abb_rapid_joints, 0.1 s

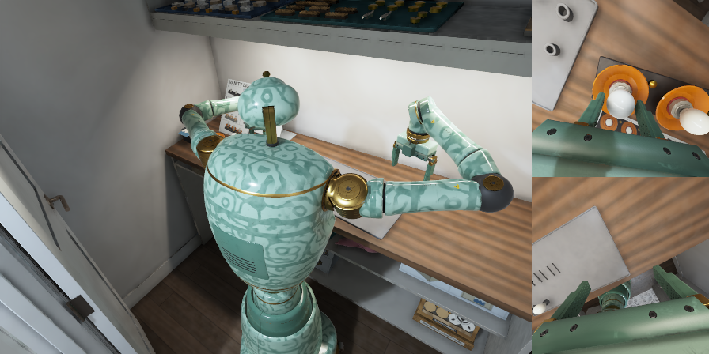R joints 127 74 -97 124 -118 130 -153, 370 -336 1087, -2 0 -100, -39 -92 1, 110. L joints 102 64 -97 99 123 -103 -103, 490 364 949, 0 0 -100, -16 99 0, 53. Torso joints 296. Base. Camera -541 -443 1772, 62 48 -63, 54 -83 -10
T_ROB_R: MoveAbsJ [127.2,74.4,-96.9,123.8,-118.3,129.7,-152.7], vmax, fine, tool0;
T_ROB_R: g_MoveTo 110.0;
T_ROB_L: MoveAbsJ [102.0,63.7,-97.2,99.4,123.2,-103.1,-102.9], vmax, fine, tool0;
T_ROB_L: g_MoveTo 53.1;
Set_torso [295.8];
Set_base [0.0,0.0,0.0];

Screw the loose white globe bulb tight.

T_ROB_L: MoveAbsJ [104.1,63.4,-99.9,99.4,123.5,-102.3,-76.2], vmax, fine, tool0;
Set_base [0.0,0.2,0.0];
